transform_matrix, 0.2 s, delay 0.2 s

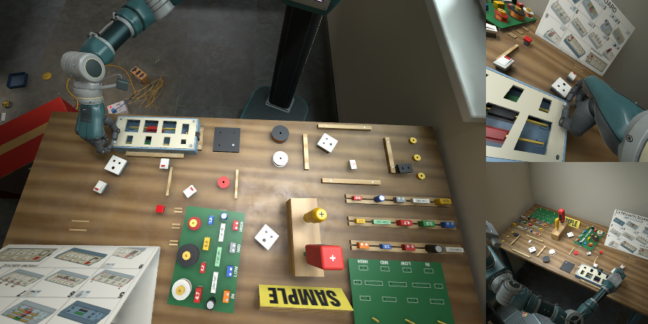R 678 -366 37, 12 10 -99, 97 22 14, 6, tips 17 31 106, 18 61 108, 7 43 72, -10 41 64, -22 39 58. Base. Camera 776 104 667, -30 -12 -95, -39 92 1
matrix: -0.231 0.965 0.122 0.678 0.970 0.219 0.104 -0.366 0.074 0.142 -0.987 0.037; gripper: 0.006; thumb: 0.017 0.031 0.106; index: 0.018 0.061 0.108; middle: 0.007 0.043 0.072; ring: -0.010 0.041 0.064; little: -0.022 0.039 0.058
base: 0.000 0.000 0.000

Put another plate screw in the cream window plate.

matrix: -0.231 0.965 0.122 0.679 0.970 0.219 0.104 -0.366 0.074 0.142 -0.987 0.041; gripper: 0.008; index: 0.018 0.064 0.108; middle: 0.007 0.043 0.073; ring: -0.010 0.041 0.065; little: -0.021 0.039 0.058
